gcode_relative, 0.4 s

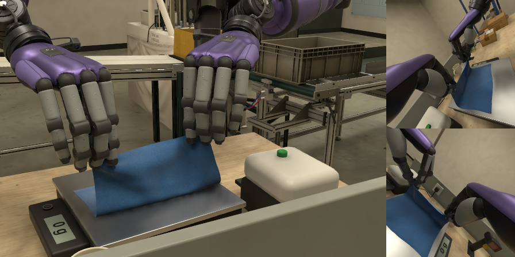R 844 -650 181, 36 12 -92, 87 32 38, 0, tips 26 73 217, 38 92 221, 7 89 218, -21 88 213, -48 92 191. L 825 -438 184, 25 -29 -92, -59 71 -39, 0, tips 26 -72 218, 36 -93 221, 6 -87 218, -22 -88 213, -48 -92 191. Camera 1605 -826 504, -85 41 -34, 43 90 0

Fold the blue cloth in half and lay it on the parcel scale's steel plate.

T1 G91 G1 X-35.6 Y-3.4 Z-35.9
T2 G91 G1 X-32.9 Y-2.9 Z-36.6
